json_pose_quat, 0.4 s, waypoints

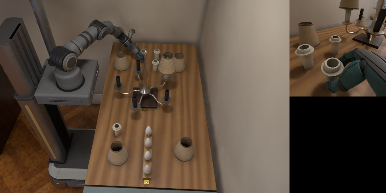R 425 415 44, 61 22 -76, 34 -94 0, 42, tips 13 11 105, 18 65 105, 4 66 105. Base. Camera 481 -927 1165, -2 65 -76, 100 4 1
{"arm": {"position": [0.425, 0.415, 0.044], "rotation": [0.061, -0.923, -0.162, -0.342], "gripper": 0.042, "thumb": [0.013, 0.011, 0.105], "index": [0.018, 0.065, 0.105], "middle": [0.004, 0.066, 0.105]}, "base": [0.000, 0.000, 0.000]}

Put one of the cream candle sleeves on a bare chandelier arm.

{"arm": {"position": [0.428, 0.416, 0.039], "rotation": [0.062, -0.923, -0.164, -0.343], "gripper": 0.029, "thumb": [0.013, 0.017, 0.105], "index": [0.018, 0.057, 0.105], "middle": [0.004, 0.058, 0.105]}}
